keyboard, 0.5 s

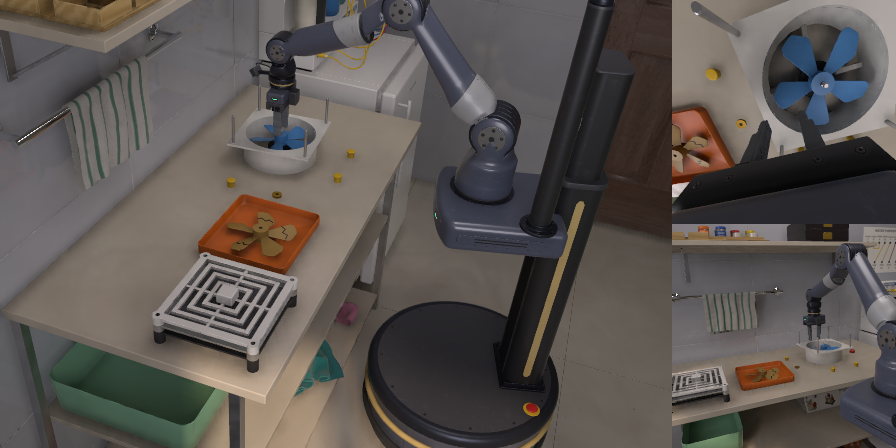R -81 953 1756, 1 100 0, 26 0 96, 40. Base. Camera 1087, 4 58 81, 100 -7 0

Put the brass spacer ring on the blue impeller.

> d2 f25 s107
